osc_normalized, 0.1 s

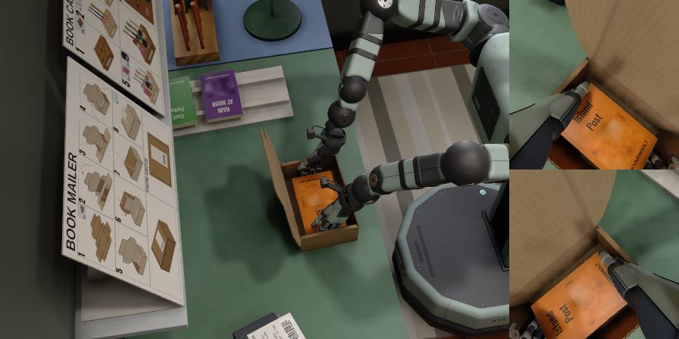R 552 43 80, 18 82 -54, 33 -57 -76, 23, tips 47 87 63, 22 119 82, 4 127 88, -15 121 83. L 550 101 80, 27 -79 -55, -26 -61 75, 24, tips 46 -87 63, 22 -120 83, 3 -127 88, -15 -121 83. Base. Camera 743 1023 1653, -2 -56 -83, -99 13 -7

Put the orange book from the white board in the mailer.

[0.005, -0.020, -0.022, -0.049, -0.011, -0.019, 0.86, 0.000, 0.000, 0.000, 0.000, 0.000, 0.000, 0.000, 0.000, 0.000, 0.000, -0.006, -0.001, 0.001, 0.027, -0.021, 0.053, 0.010, 0.026, 0.84, 0.000, 0.000, 0.000, -0.003, -0.010, -0.007, 0.000, 0.000, 0.000, 0.000, 0.000, 0.000, 0.000, 0.000, 0.000]
